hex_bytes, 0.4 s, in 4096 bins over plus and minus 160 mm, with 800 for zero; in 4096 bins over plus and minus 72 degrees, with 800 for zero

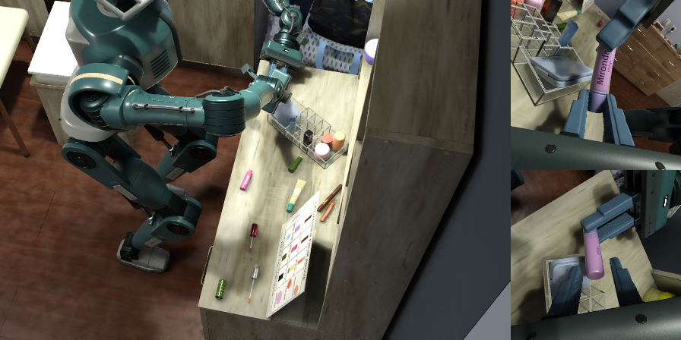R 81 1614 1217, 20 81 55, 43 -58 69, 35. L 65 1657 1271, -24 33 -91, -90 -44 8, 19. Base. Camera 1722, 1 86 52, 100 -1 0

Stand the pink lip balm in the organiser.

7DC7F48048009C67FFAE1800800800800800800FF0800800800
